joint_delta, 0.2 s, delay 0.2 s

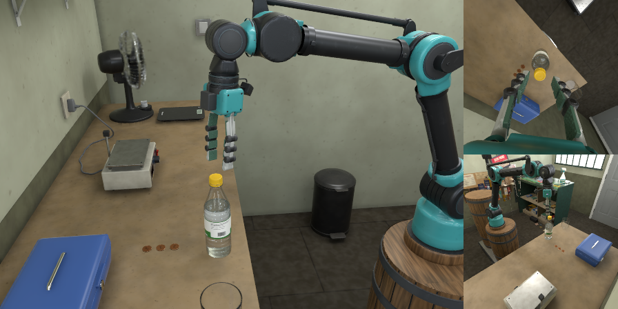R joints -11 25 79 2 85 -21, 895 101 263, 8 5 -100, -52 85 0, 50. Camera 925 887 656, -7 -89 -44, -100 8 -2

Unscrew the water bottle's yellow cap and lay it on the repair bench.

R499504503502497501500
